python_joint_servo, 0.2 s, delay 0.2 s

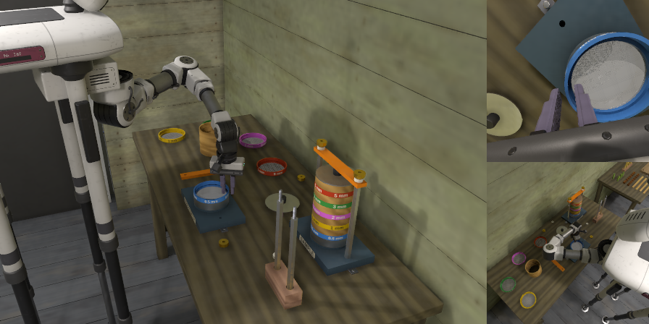R joints -34 96 107 133 98 73 30, 538 -177 843, 1 -1 -100, -77 63 -1, 20. Torso joints 666. Base. Camera -88 -1309 1673, 45 75 -49, 85 -52 0
arm.servo_j([-0.588, 1.667, 1.865, 2.317, 1.709, 1.281, 0.523])
arm.gripper.move(0.020)
torso.move(0.666)
base.move(0.000, 0.000, 0.000)

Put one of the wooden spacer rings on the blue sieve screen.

arm.servo_j([-0.733, 1.736, 1.774, 2.332, 1.594, 1.301, 0.664])
arm.gripper.move(0.024)
